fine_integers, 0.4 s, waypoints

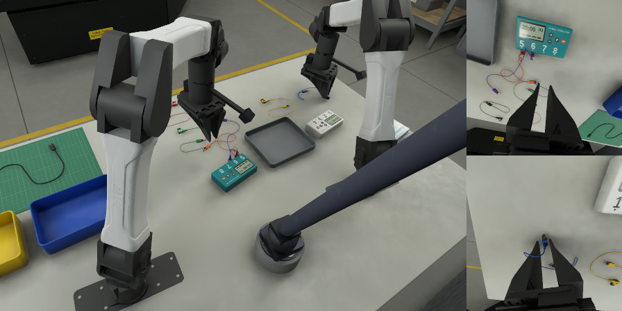R 402 -442 17, -1 0 -100, -50 87 0, 20. L 289 26 99, 2 2 -100, -27 96 2, 18. Camera -215 253 631, 59 -34 -73, -44 -89 6
40199,-44200,1698,8101,-30230,-16,1953,28911,2574,9857,-4304,30902,294,1786

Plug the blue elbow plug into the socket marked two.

40198,-44199,1698,8101,-30230,-16,0,28881,2626,9876,-4338,30926,265,1786
